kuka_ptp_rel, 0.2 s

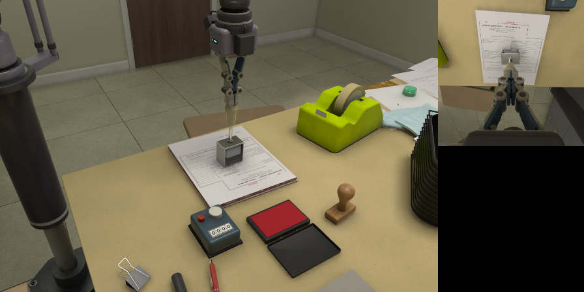R joints -2 43 113 0 90 47, 580 14 179, 0 0 -100, -71 -70 0, 0. Camera 723 -610 500, -21 79 -57, 96 27 1

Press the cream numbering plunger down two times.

PTP_REL {A1 0.00, A2 -0.04, A3 -0.08, A4 0.00, A5 0.00, A6 0.00}
